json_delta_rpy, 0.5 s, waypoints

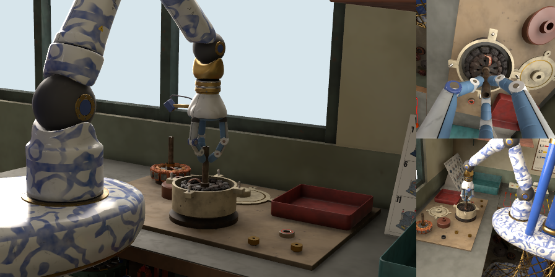R 450 83 163, 0 0 -100, 98 18 0, 8, tips 0 -12 146, 11 6 146, -9 7 146. Base. Camera -406 -1039 473, 60 78 -19, 80 -60 3

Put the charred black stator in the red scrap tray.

{"arm": {"position": {"x": 3.8, "y": -3.0, "z": 61.9}, "rotation": {"roll": 0.0, "pitch": -0.1, "yaw": 0.0}, "grip": 0.17, "thumb": {"thumb_x": 0.0, "thumb_y": 25.6, "thumb_z": -16.0}, "index": {"index_x": -30.5, "index_y": -17.3, "index_z": -25.4}, "middle": {"middle_x": 29.1, "middle_y": -19.7, "middle_z": -26.0}}, "base": {"forward": 0.1, "left": 0.0, "turn_left": 0.0}}
